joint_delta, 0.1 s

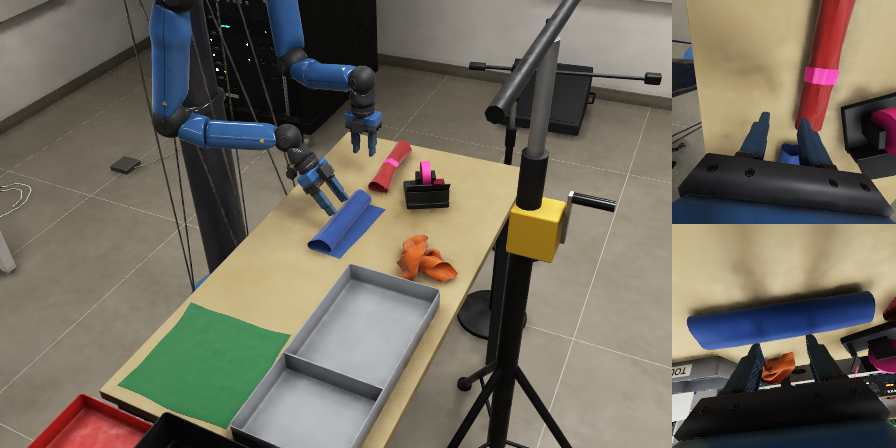R joints -19 -21 109 -15 -52 24, 428 -144 71, 62 0 -79, 0 100 0, 60. L joints -21 -1 106 0 -105 -68, 400 89 106, -1 0 -100, 100 0 -1, 40. Torso joints 844. Base. Camera 1190 -1476 1165, -40 69 -60, 89 46 -6

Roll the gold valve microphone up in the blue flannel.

R487478496485522525500
